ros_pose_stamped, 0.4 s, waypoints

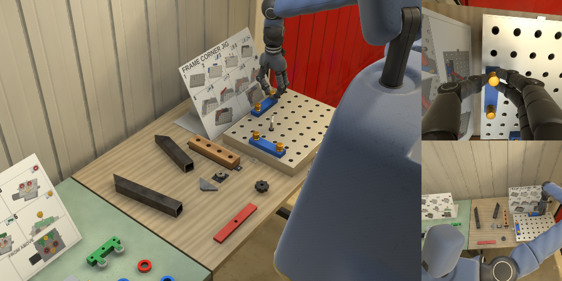R 718 -657 95, -5 0 -100, -100 -1 5, 12, tips 0 -18 176, 15 17 177, -15 17 177. Base. Camera -215 821 1238, 50 -60 -63, -76 -64 0
pose: {position: {x: 0.7178, y: -0.6572, z: 0.0947}, orientation: {x: 0.711, y: -0.702, z: -0.015, w: 0.017}}
gripper: {position: 0.0119}
thumb: {thumb_x: 0.0000, thumb_y: -0.0176, thumb_z: 0.1756}
index: {index_x: 0.0152, index_y: 0.0169, index_z: 0.1775}
middle: {middle_x: -0.0152, middle_y: 0.0169, middle_z: 0.1774}
base: {forward: 0.0000, left: 0.0000, turn_left: 0.000}

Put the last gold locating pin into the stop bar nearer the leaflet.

pose: {position: {x: 0.7181, y: -0.6575, z: 0.0893}, orientation: {x: 0.712, y: -0.702, z: -0.012, w: 0.012}}
gripper: {position: 0.0000}
thumb: {thumb_x: 0.0000, thumb_y: -0.0155, thumb_z: 0.1745}
index: {index_x: 0.0152, index_y: 0.0149, index_z: 0.1765}
middle: {middle_x: -0.0152, middle_y: 0.0149, middle_z: 0.1764}
base: {forward: -0.0001, left: -0.0001, turn_left: -0.001}
